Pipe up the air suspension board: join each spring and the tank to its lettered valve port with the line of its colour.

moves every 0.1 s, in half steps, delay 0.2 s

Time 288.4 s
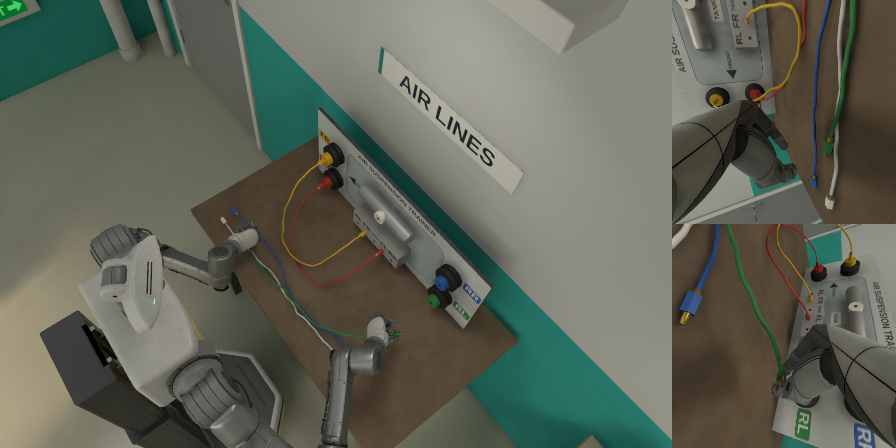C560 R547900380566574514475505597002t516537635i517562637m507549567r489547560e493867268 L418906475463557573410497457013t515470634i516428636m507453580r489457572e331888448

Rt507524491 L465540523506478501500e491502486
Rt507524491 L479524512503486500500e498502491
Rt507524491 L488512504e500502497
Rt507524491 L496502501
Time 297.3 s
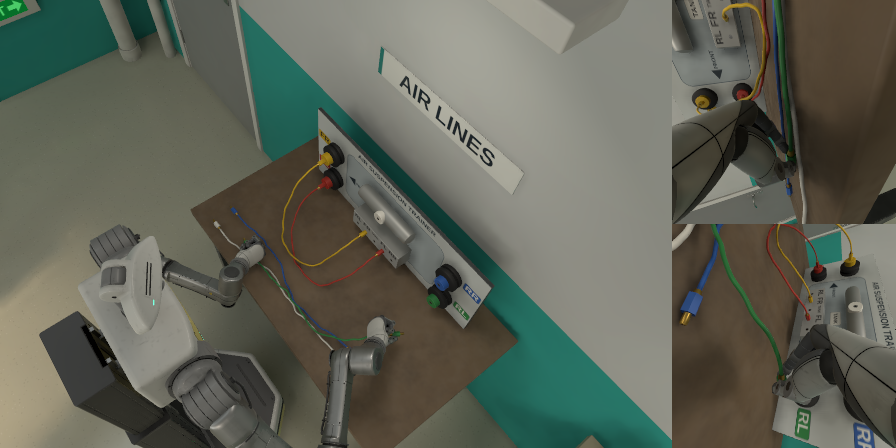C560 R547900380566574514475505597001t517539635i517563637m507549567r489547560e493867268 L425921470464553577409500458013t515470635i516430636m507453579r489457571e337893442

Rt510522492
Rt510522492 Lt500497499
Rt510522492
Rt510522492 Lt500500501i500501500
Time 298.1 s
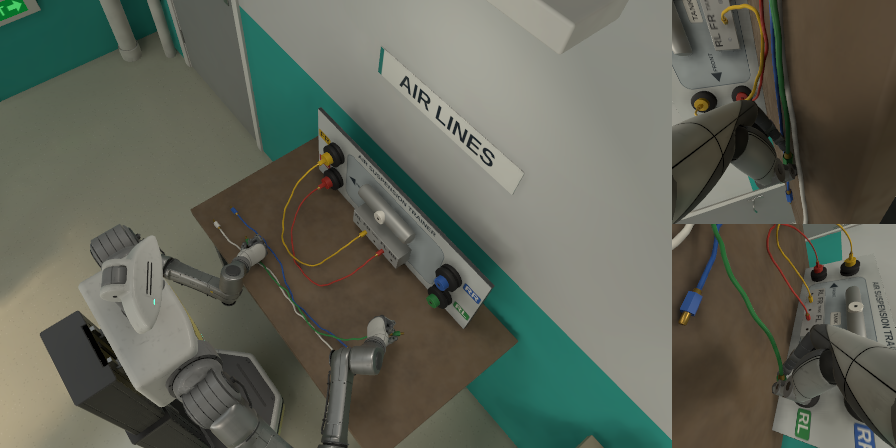C560 R547899379566574514475504597001t517539635i517563637m507549567r489547560e493867268 L426921470465553577409501458012t515470635i516431636m507453580r489457571e337893443

Rt510522492 Lt501493500i501507500
Rt510522492 Lt501491499i501508499
Rt510522492 Lt502490499i502510499
Rt510522492 Lt502489499i502511499
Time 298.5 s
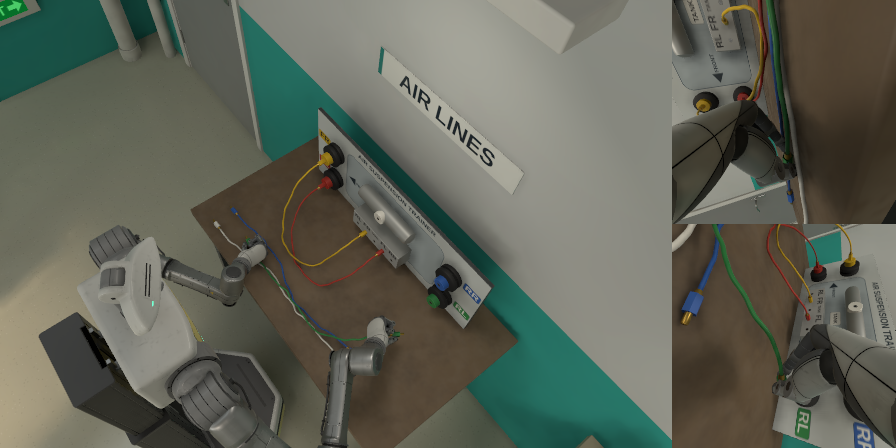C560 R547900379566574514475504597001t517539635i517563637m507549567r489547560e493867268 L426921470465552578409501458011t515470636i516433637m507453580r489457571e338893442

Rt510522492 L494522502t502488499
Rt510522492 L494518502t503487498i502511498
Rt510522492 L494510502t503486498
Rt510522492 L494502502t502486497i502513497e496496508
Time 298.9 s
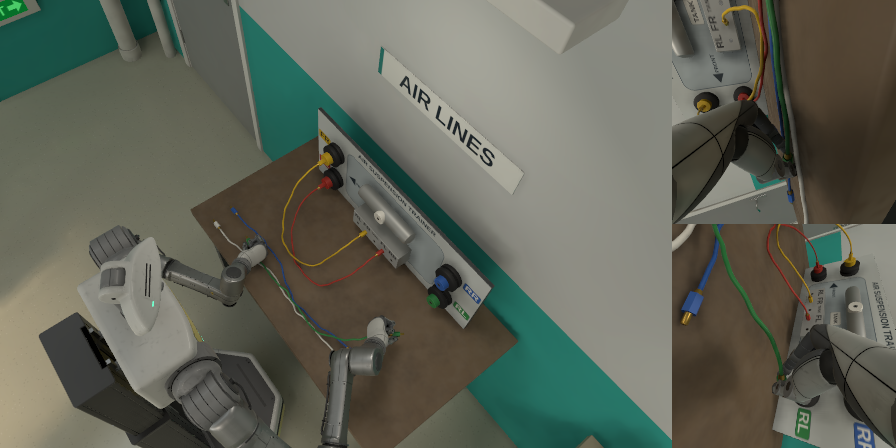C560 R547900379566574514475504597001t517539635i517563637m507549567r489547560e493867268 L426921470464552578409501458008t515469637i517437637m507453580r489457571e338893442

Rt510522492 L497484500t504467488i506532487m500500498r500500498
Rt510522492 L499468496t507453476i510546474m500500496r500500497
Rt510522492 L501458492t506454476i510546473r500500497
Rt510522492 L502464490t505462483i508540480m500500497r500500497
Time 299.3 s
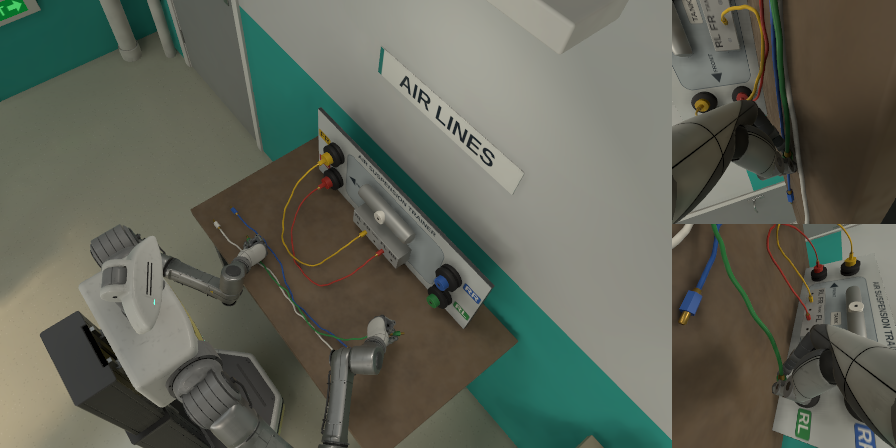C560 R548900380566574514475505597001t517539635i517563637m507549567r489547560e493867268 L426919470464553577409500458001t516463636i517439637m507453579r489457570e338893443

Rt510522492 L501478494t503472489i506533486m500500497r500500497
Rt510522492 Lt503473490i506532487m500500497r500500497
Rt510522492 L498498501t503473490m500500497r500499497
Rt510522492 Lt503470489i505529488m500500497r500499497
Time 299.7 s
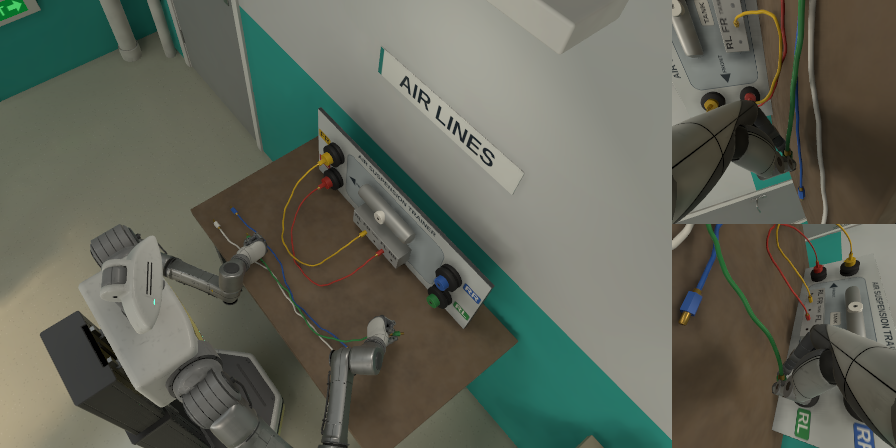C560 R547899379566574514475505597001t517539635i517563637m507549567r489547560e493867268 L427913468465553577409500458001t516463636i517440637m507453575r489457566e339893443

Rt510522492 L499498498t504470489i505527489m500500497r500499497
R497496503500498500500t510522492 L499488493497504500500t504471489i505526489m500500497r500499497
R497492505500496500500t510522492 L500472487496512501500t503472490i504525490m500499497
R496488508500494503500t510522492 L502450477494520502500t503472490i504524490r500499498e494488521
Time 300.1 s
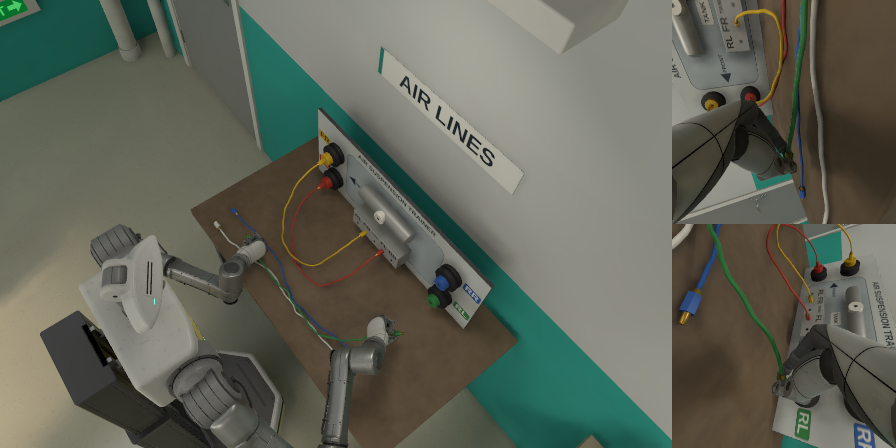C560 R547899380566574514474505597001t517539635i517563637m507549567r489547560e493867268 L427913468465554577409500458002t516465636i518441636m507453571r489456562e339893443

R496486511500492503500t510522492 L508432472493528501500t503473490m500499498r500498499e498486530
R500486516500490503500t510522492 L527424473490534500500t503472490i503526489e515488534
R504486517500488503500t510522492i504474490 L544426477488534502500t504469488i504531486e536488538
R510488518501488504500t510522492 L560434488490534503500t505465485i505535483e554484544
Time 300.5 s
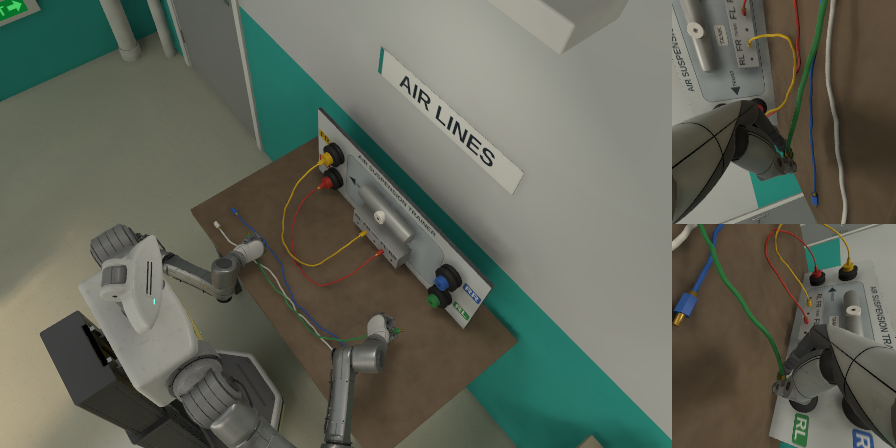C560 R547897382564575518468504595001t517539635i517563637m507549567r489547560e497863269 L431899463481558579402497479002t516464636i519440637m507452568r489453560e340890449

R512490518501488504500t510522492 L570442494490536503500t505462483i506538481
R513492515500488503500t510522492i502473490 L578450501488536502500t506459480i508541478
R514494514501488504500t510522492 L583458504488536502500t506456478i509544475
R517496515501488504500t510522492 L586466507490536500500t506456478
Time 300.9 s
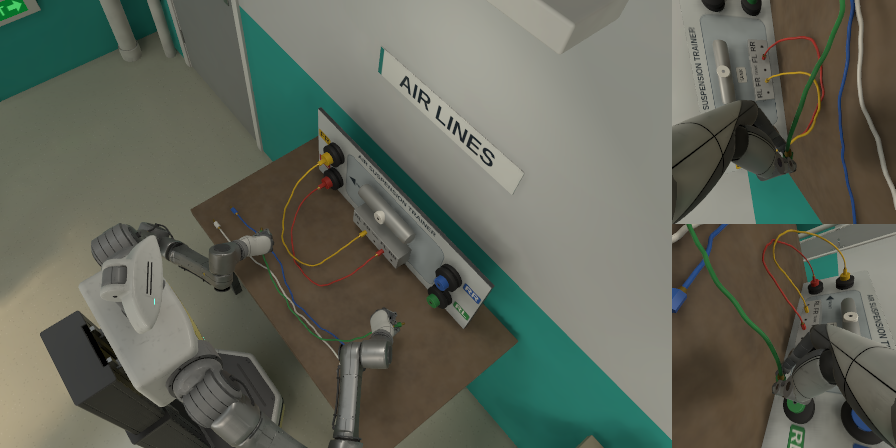C560 R550895386560576523461503592001t516539635i520562638m507549567r489547560e503857271 L444888461498563577400494502002t516463636i517440637m507452567r489453560e352886459

R519496513498488504500t511525491i504477491 L588472510489536499500t506457478
R517498512498488504500t511526491i504479492 L589482515487536500500t506457478
R519498510501488504500t511530489i504476491 L592488518488536502500t506457479
R519500510501488504500t511527491i503480493 L590496519488536502500t506457479
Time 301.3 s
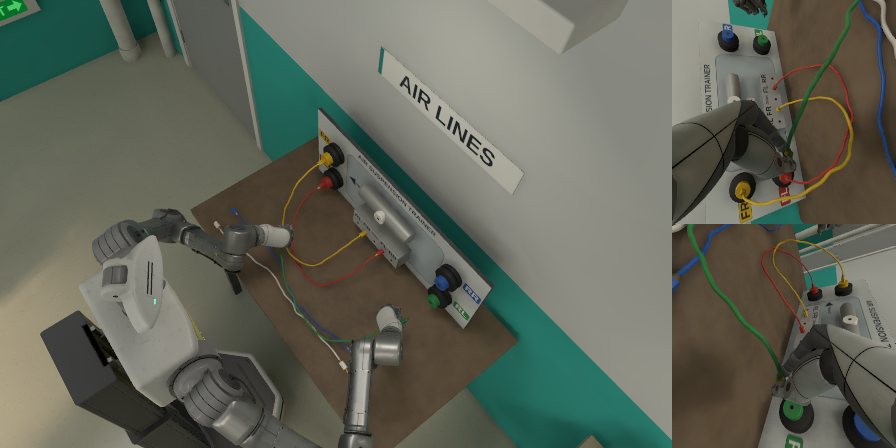C560 R554895390555578528452502588003t516535636i517559636m507549567r489547560e509850274 L467881462518570569406493532001t516463635i517439637m507452567r489453560e364879469

R520498512500488503500t511531488i504477490 L589502520487536500500t506457479
R520498512500490503500t511527490i504480492 L589514523487536500500t506457479
R519498510501490504500t511526491 L586524526487536500500t506457479
R519500510501488504500t511523492i503475490 L577538525487536500500t506457479
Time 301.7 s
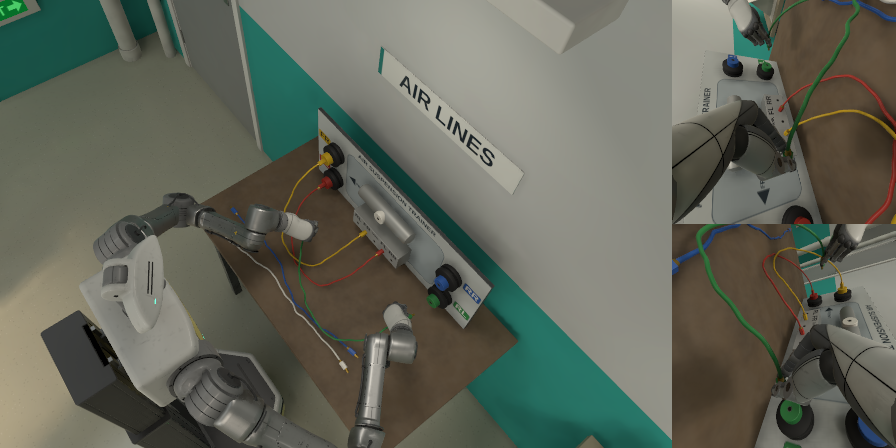C560 R558896392551580533445501584002t516537635i517561637m507549567r489547560e513845277 L486881465532575558416494554001t516463635i517439637m507452567r489453560e374869477

R519498510500488503500t510521493i499472489 L566552524487536500500t506457479
R519498513500490503500t510521492i500472489 L553560524487532500500t506457479
R520498515500492503500t510522492i504475491 L542558523490528500500t506457479
R521498516498494501500t511523492 L532542523494518499500t506457479
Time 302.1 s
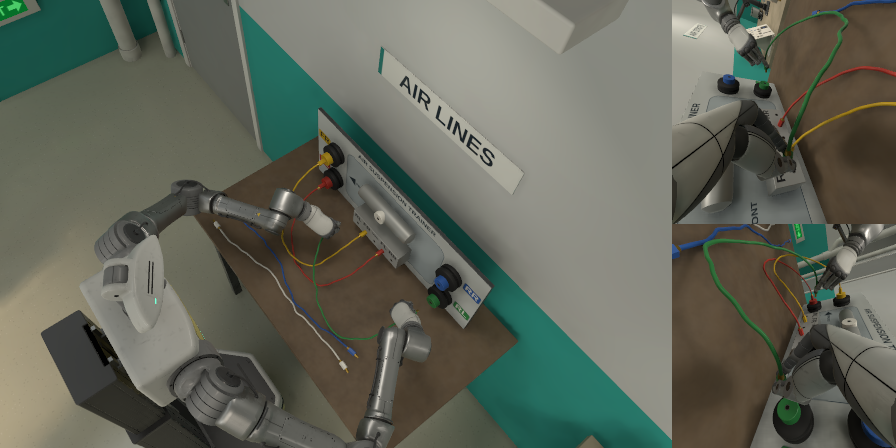C560 R564896395545581537438499578002t516538635i518562637m507549567r489547560e516843283 L505893470545580539435499576001t516463635i517439637m507452567r489453560e381860482

R521498516t510523492 L527522524497508500500t506457479
R517498515t510523492 L520508518t506457479
R512498511500500500500t510523492 L512502511t506457479
R505496506t510523492 L504500505499500498500t505462483i508540480
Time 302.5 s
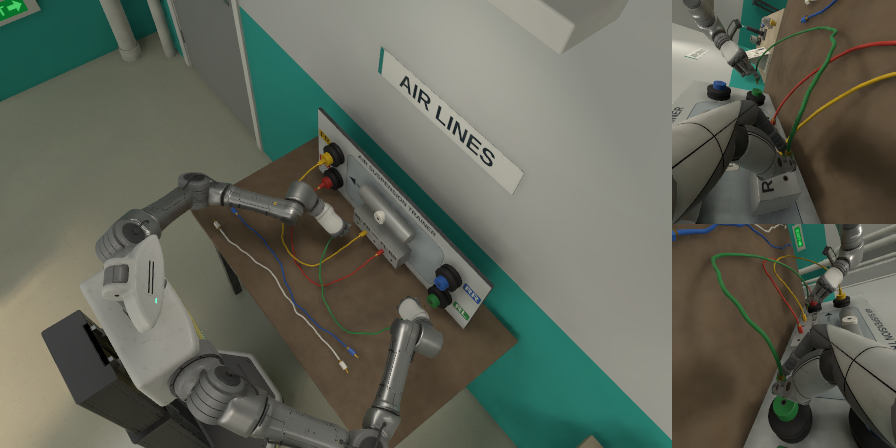C560 R568896399544581538436499576002t516538635i517562637m507549567r489547560e518843289 L511899474548581533442501582001t516463635i517439637m507452567r489453560e387856483

Rt510523492 Lt504470488i506532485m500499499r500500499
Rt510523492 L496498501t503477492i504525490
Rt510523492 Lt503477492
Rt510523492 Lt503476492
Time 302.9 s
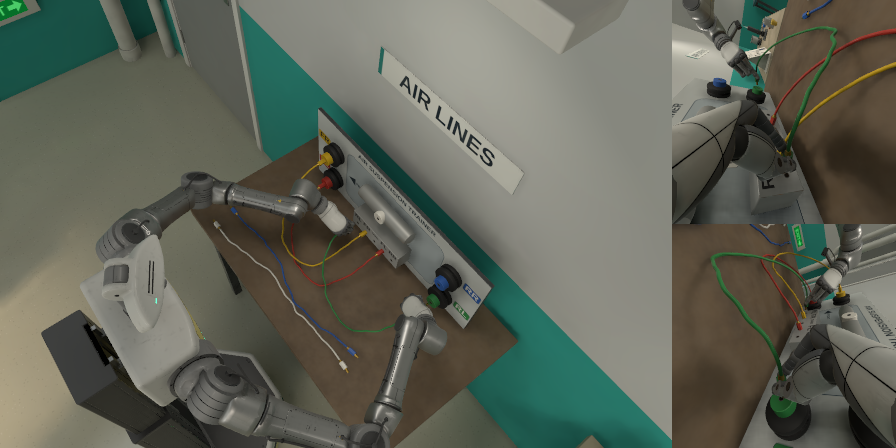C560 R570896400544581538435499576002t516538635i517562637m507549567r489547560e518843290 L512899474549581532442502582002t516463636i517440637m507451567r489453560e388856483

Rt510523492 Lt503477492i503526490m500500501
Rt510523492 Lt503477492r500500501
R497496500t510523492
Rt510523492 Lt504475492i503524491
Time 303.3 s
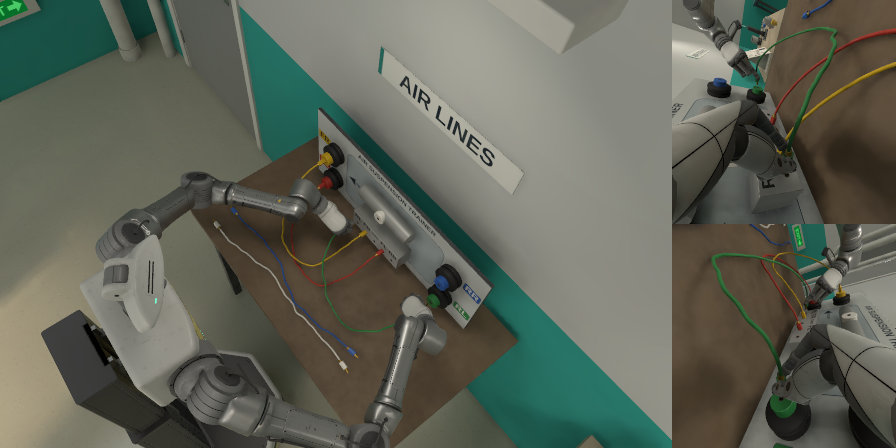C560 R570896400544581538436499576002t516538635i517562637m507549567r489547560e518843290 L512899475549581532442502582003t516464636i519440637m507451567r489453559e388856483

Rt510523492
Rt510523492
Rt510523492 Lt505473491i504522492
R498498501500498503500t510523492 L500498503500500503500
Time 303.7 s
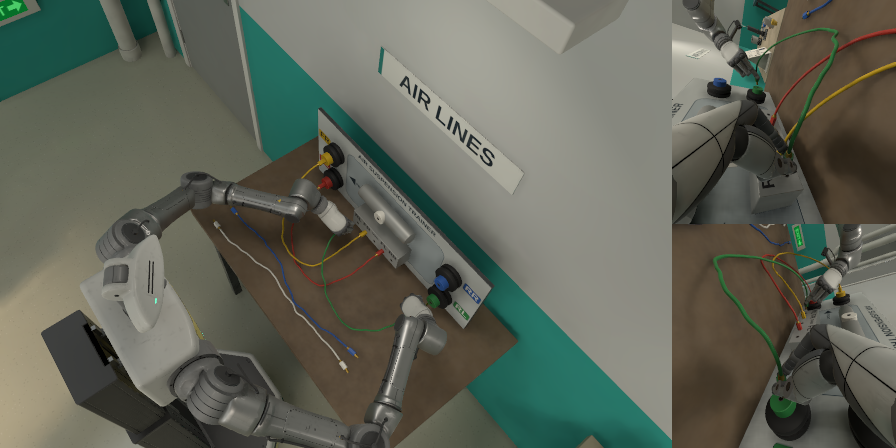C560 R570896400544581538436499576002t516538635i517562637m507549567r489547560e518843290 L512899475548581532442502582004t516466636i517442636m507451567r489453560e388856483

R505500503496496508500t510523492 L507500505496502508500
R511500507495496509500t510523492e513490538 L512500508495502509500
R515500509495498507500t510523492 L514498511495500507500t505471490i504523491
R512500508498498504500t510523492 L512500511t505472491i504521492
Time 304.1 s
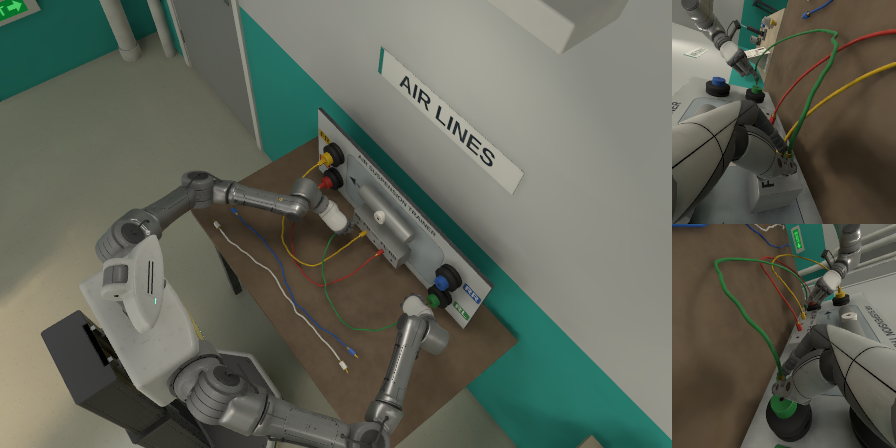C560 R571897401539584538434497575002t516538635i517562637m507549567r489547560e520842294 L514899476545584530443501582004t516466636i517442636m507451568r489453560e391853484

R508498509t510523492 L509498508
R505498506502500496500t510523492 L504500505503500495500
R503502503509500485500t510523492 L501504502510500487500t505474491i504523491
R497508500516500479500t511524491i505474490 L497510500516500479500t505470489i505526489
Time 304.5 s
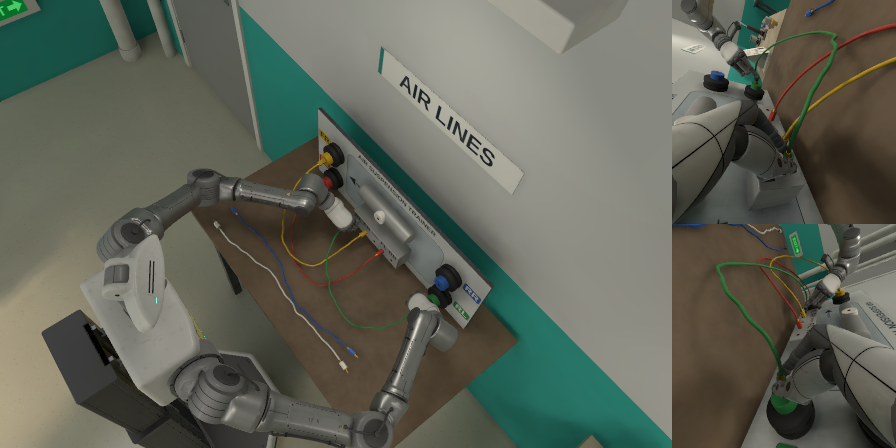C560 R573897402537585537433496574002t516538635i517562637m507549567r489547560e520842298 L516900478544585530443501582003t516465636i517441637m507451568r489453560e394852483

R497514500521500472500t511529489i506470488 L496514498520502474500t506466486i506530486
R500516500523500471500t511533486i507466485 L497516497521502472500t506463484i506534483
R503514500521498472500t511536483i508463482 L500514500520502474500t507460482i508538480
R505510503516496479500t511539481i509459479 L503512503515502477500t507457479i509542477
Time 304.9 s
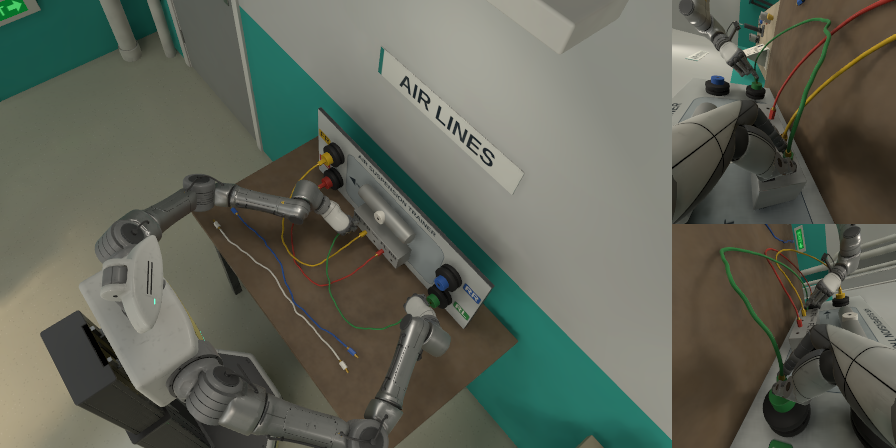C560 R573899402550573547433499574001t516538635i517562637m507549567r489547560e516848291 L516901478557573539443500582002t516464636i517440637m507451568r489453560e387861480

R508504506510496487500t512542478i510456476 L505506506510504487500t507456478i509543475
R508502509t512542479 L506502508t507456478
R505498506t512541478 L508500506t507456478
Rt511541479 Lt507457478
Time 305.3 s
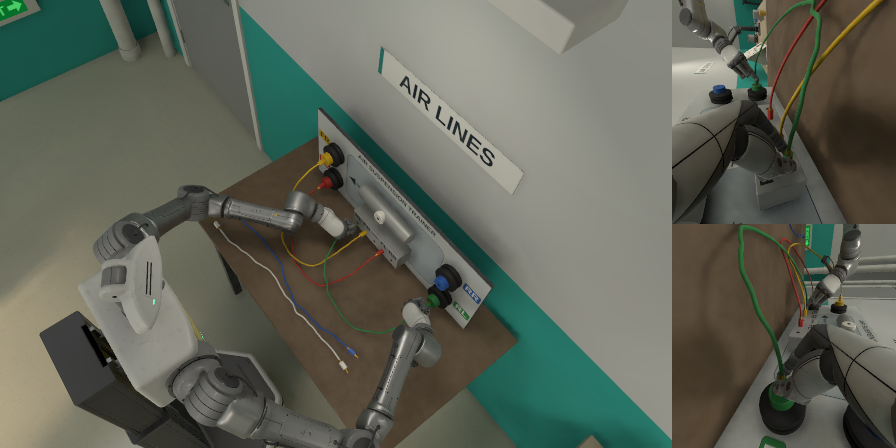C560 R574901402557561554431500572000t517539635i517562637m507549567r489547560e513852289 L517903478566561544445499583002t516463635i517440637m507451568r489453560e384865478

Rt511541479 Lt507457478
Rt511540479 Lt507457479
R505496506t511540479 L505498503t507457479
R509498511502498499500t511540479 L508498506t507457479
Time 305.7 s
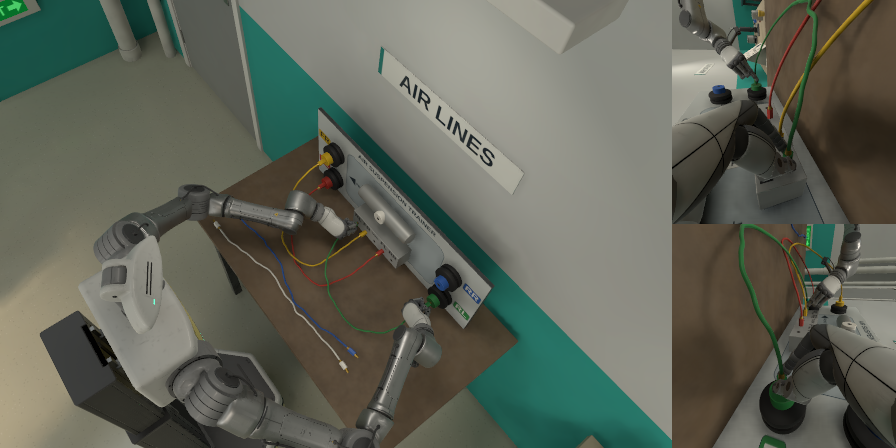C560 R575901402557561555431500572000t517540635i517563637m507549567r489547560e513852289 L517903479566561544445499583001t516463635i517439637m507451568r489453560e384865478

R514498514t511540480 L513500513499502498500t507457479
R521498516502498499500t511539480 L520500518499504498500t507457479i509544475
R524498519502498499500t506540479i510454474 L522500521t506457478
R521498519502498499500t505540479 L520502518t506457478
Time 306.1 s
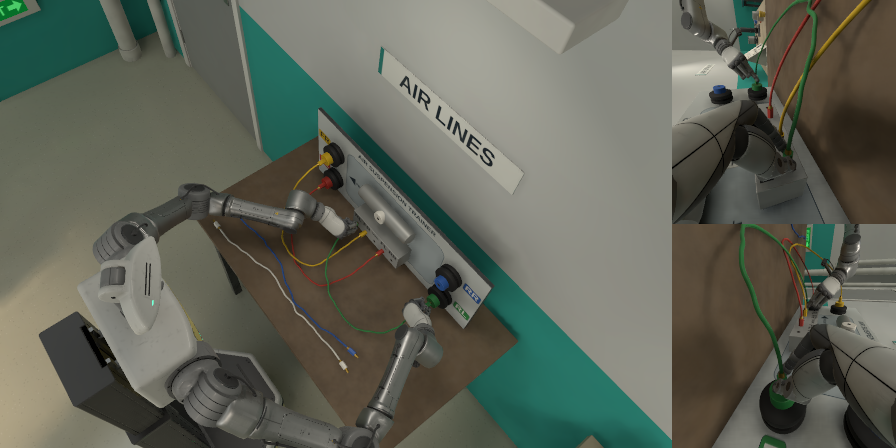C560 R575901403557561556430500571000t517541635i517563637m507549567r489547560e514853291 L518903479567561543446500584001t516462635i517439637m507451568r489453560e386863479

R515498516t505539480 L517500517502502499500t506457478
Rt505539480 Lt506457479
R511498514t505539480 L514500514t506457479
R505498509t505539480 L509500508t506458479
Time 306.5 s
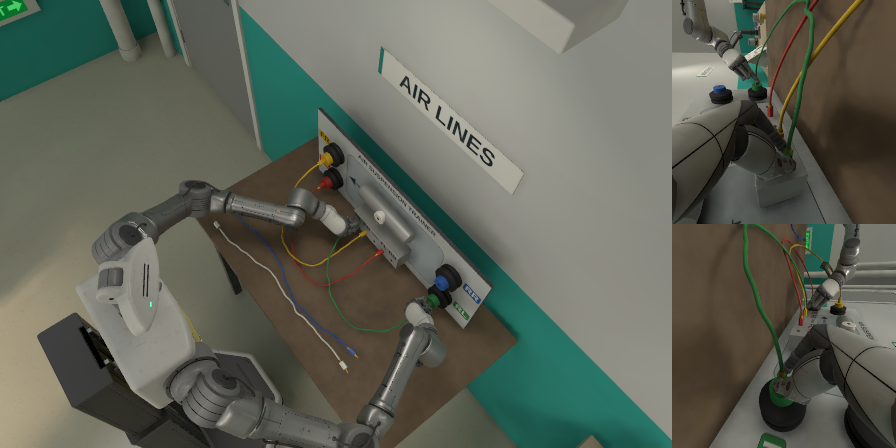C560 R576901403556561556429500571000t517541634i517564638m507549568r489547560e514853293 L518903480567561542447500585001t516462635i517439637m507451568r489453560e387861480

R499498506t505539480 L503500503t506458479
R494496502t505539480e501494492 L499498498t506458479
R493496501t505539480 L496498498t506458479
R493496501t505539480 Lt506458479
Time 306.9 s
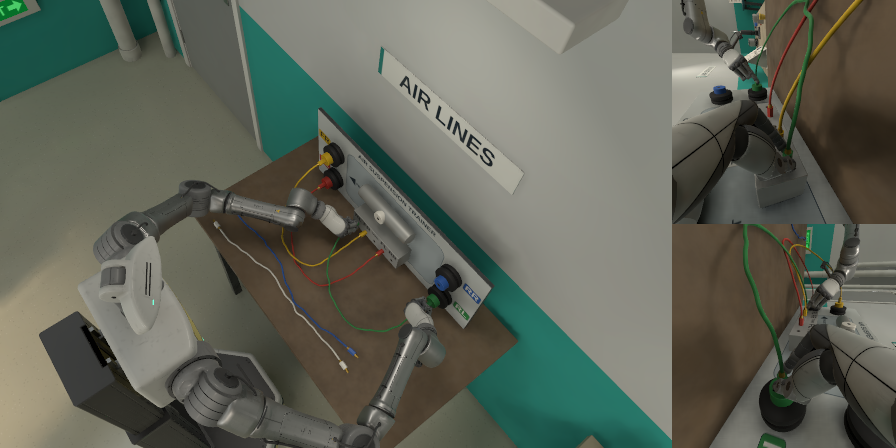C560 R576901403556560556429500571000t517541634i517564638m507549568r489547560e514852291 L518903480567561543447500585001t516462635i517439637m507451568r489453560e385862480

Rt505539480i510453475 L497498500t506458479
R494496502t505539480 Lt506458479
Rt505539480 Lt506458479
Rt503525490i506470488 Lt503473490i505529488
R493496504t500504499i501494499 Lt501495499i501505499
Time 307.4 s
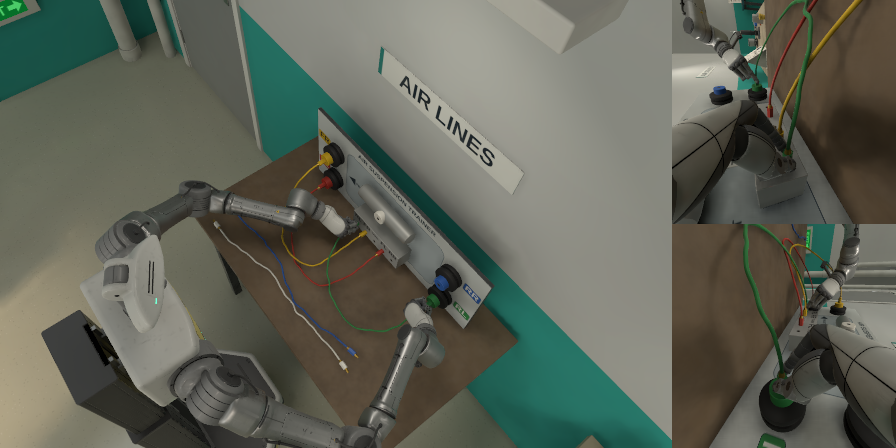C560 R576901403557560556430500571000t517541634i517564638m507549568r489547560e514852290 L518903480567560543447500585001t516462635i517439637m507451568r489453560e385863480

Rt500499500i500501500 Lt500501500i500499500
R493492504 L497494503
R494486502t500501499i500501500 L496488501i500499500
R492476499t500502499i499502500 L493476498t500500499
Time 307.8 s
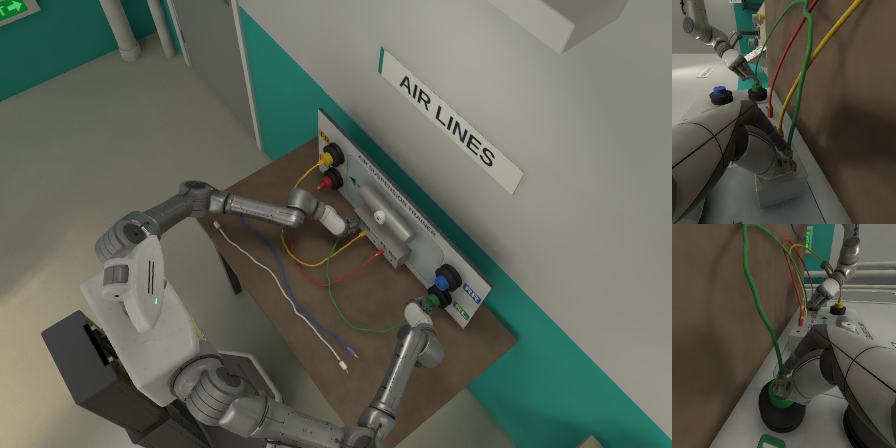C560 R575901403556560556430500571004t516537635i517564638m507549568r489547560e514852290 L518903480567560542447500585005t516465636i517437637m507451568r489453560e385863480

R485468494497504503500t500499499i499506499 L485462494500496500500t499503499i499496499
R478468489494508508500t499496499i499510497m500499505r500498504 L473452489500492500500t499505499i498492497m500501505r500502504
R475470485489512512500t499492500i500509498m500498507r500497507 L463446483502486499500t499507500i499490498m500502508r500501505
R470472483484518515500t499490500i500508499m500497507r500497508 L455440480503480500500t499507500i499490499m500501505r500501506
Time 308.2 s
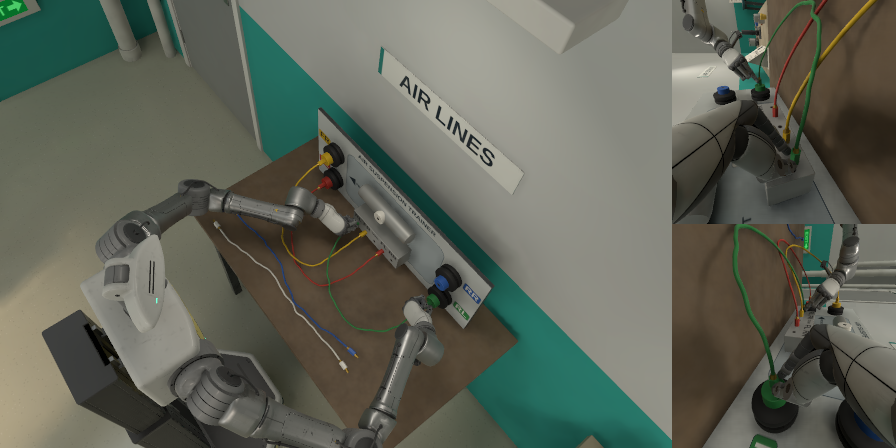C560 R574896403557562554431500572005t516537634i516565637m507549568r489547560e515848287 L516897479566561544445500584006t516466635i517437637m507451568r489453560e382863480

R466474481483522517500t499491500i500505500m500499506r500498507 L445436480503476500500t499507499i500492500m500502505r500501506
R460478479485524513500t499495500m499501504 L433436485502474499500t499504499i500496500m500501504r500501505
R454484478488526507500t500499500m499501504r500500503 L424440492502472499500t500501500m500500505r500502504e464534475
R450486479493526501500 L415444497502470499500m500500502
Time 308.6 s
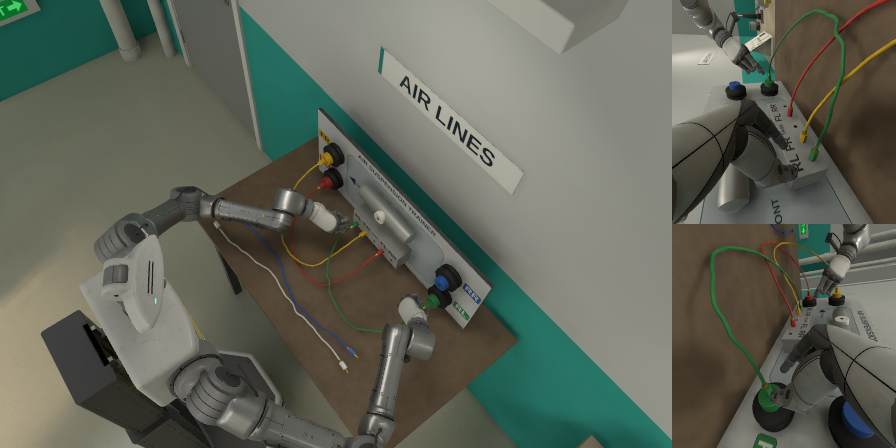C560 R567891398555574539442501581019t515526634i516575635m507547576r489543569e515843281 L505884475559560554433499575019t515474634i516425635m507453575r489455568e374870476

R448490478493526495500m500500502 L407450503502468499500m499500502
R447494476496528493500i500499500 L402458510503468500500
R448498478498528491500 L402468516503468500500
R448504478498528491500m500500501 L398478521503468500500m500499501
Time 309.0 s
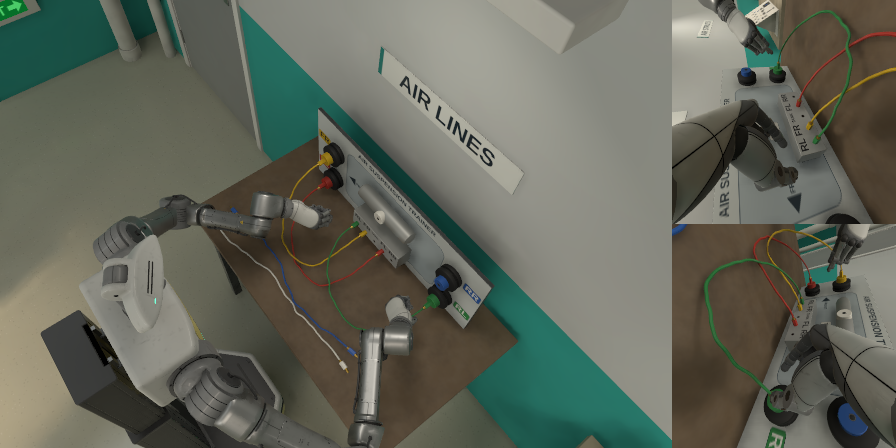C560 R557889392562575522459507591020t514526634i516577635m506547579r489544571e509851276 L486873476547559566419499558019t514474634i516424635m507454579r489457571e364876472

R447508479497528490500 L398486524503468500500
R448510480498528488500 L399494528503468500500
R449512482500528487500 L399504531501470502500
R449516482501528489500 L400512532501470502500
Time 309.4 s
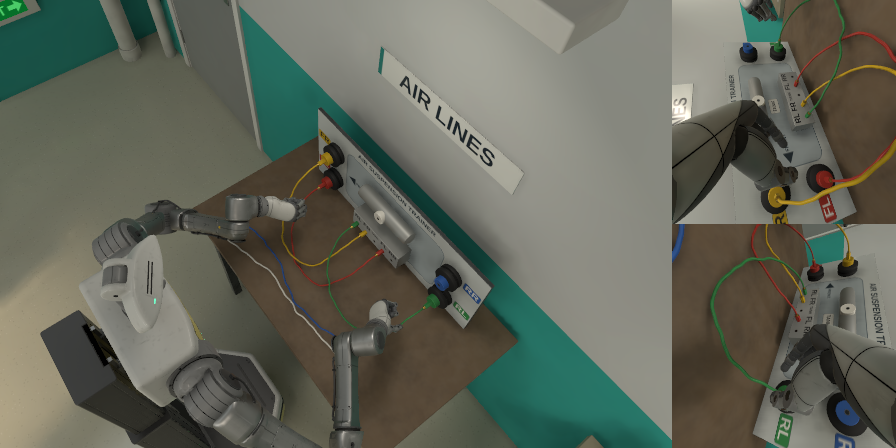C560 R545890386570571506482510598020t515526634i517576635m507547580r489544571e499865276 L461868482528557577406499535020t514474634i516424635m507453580r489457571e351879468

R448520483500528490500 L401520534504468502500
R450524484498528488500 L405528536504468502500
R452526485500528490500 L410538535503468500500
R452530485500528490500 L414548534503468500500
